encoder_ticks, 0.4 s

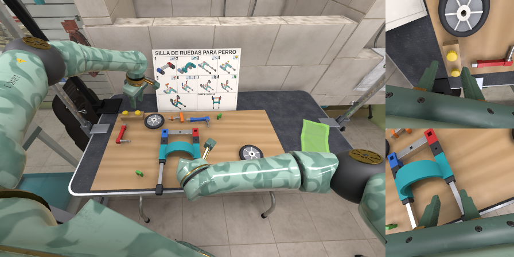R joints 76 -3 -109 104 60 -98 -41, 375 114 91, 53 21 -82, 21 -97 -11, 38. L joints 97 44 -124 58 117 -79 128, 561 482 111, -2 25 -97, -100 -1 1, 44. Torso joints 348. Base. Head 22 50. Camera 134 29 599, 59 24 -77, 38 -93 0
2917,2014,806,3231,2733,938,1581,38,3156,2550,642,2705,3374,1148,3508,44,348,0,0,2048,2299,2619

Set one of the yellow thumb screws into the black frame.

2945,2025,770,3255,2712,989,1449,38,3156,2553,641,2709,3371,1152,3522,44,348,0,0,2048,2297,2619
